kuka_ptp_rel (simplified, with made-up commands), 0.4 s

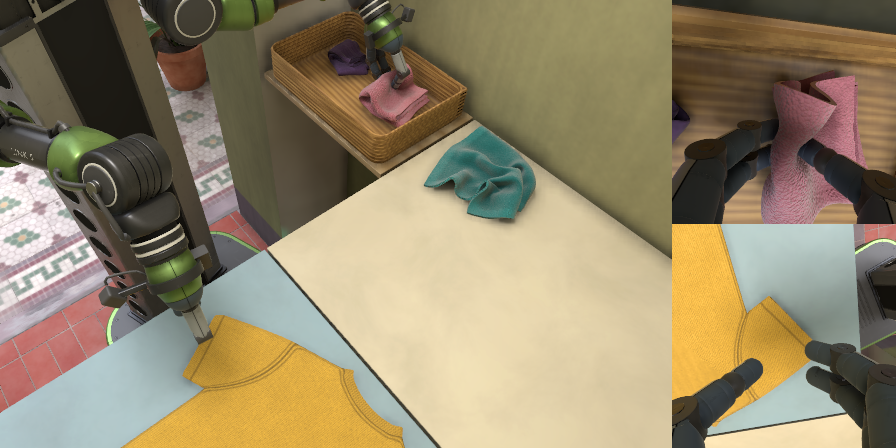R joints -7 -30 128 -22 -65 -144, 331 -229 113, 0 0 -100, -90 43 0, 33, tips 0 -26 145, 12 25 147, -12 25 147. L joints 70 -22 110 48 -82 84, 265 439 47, 17 9 -98, 93 -33 13, 9, tips 0 17 143, 12 -8 147, -12 -9 146. Torso joints 746. Base. Camera 683 -412 776, -33 51 -79, 84 54 0

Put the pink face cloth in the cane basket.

R: GRIP(33.6)
L: PTP_REL {A1 1.54, A2 0.36, A3 -1.61, A4 0.41, A5 -0.34, A6 -1.58}
L: GRIP(0.0)
